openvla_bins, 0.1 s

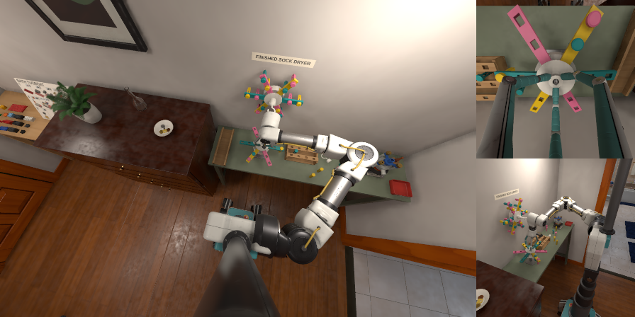R 154 -93 1010, 2 26 97, -75 -63 18, 23, tips 0 -17 199, 15 9 199, -17 10 200. Base. Camera 1854, 0 -36 -93

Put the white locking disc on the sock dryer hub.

128 128 129 128 128 128 12 128 128 128 128 128 128 128 128 128 128 128 128
